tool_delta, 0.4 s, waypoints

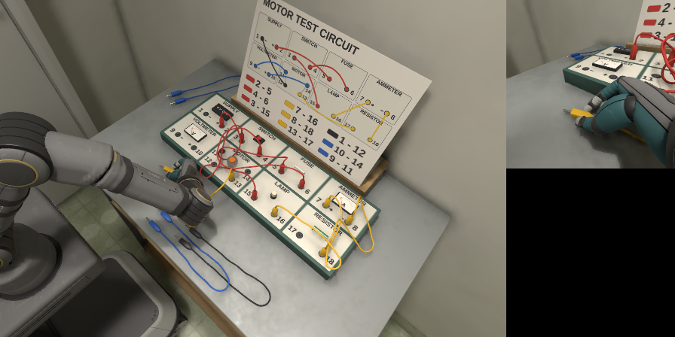R -180 734 456, -66 68 32, 44 0 90, 3, tips 14 28 105, 14 51 106, 5 36 62. Base. Camera 744, 4 84 54, 100 -4 0

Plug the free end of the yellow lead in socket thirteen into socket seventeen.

R508500491500499500497t500517492i503482492m500500497 B500500500
